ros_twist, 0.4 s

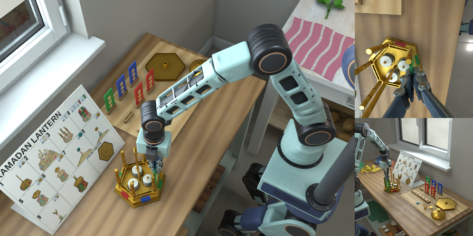R 419 275 143, 0 2 -100, -95 -32 0, 3. Base. Camera 70 757 1242, 29 -51 -81, -87 -50 1

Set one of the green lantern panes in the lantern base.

twist: {linear: {x: 0.003, y: 0.001, z: -0.013}, angular: {x: -0.01, y: 0.01, z: 0.00}}
gripper: {position: 0.000}
cmd_vel: {linear: {x: 0.000, y: 0.000}, angular: {z: 0.000}}
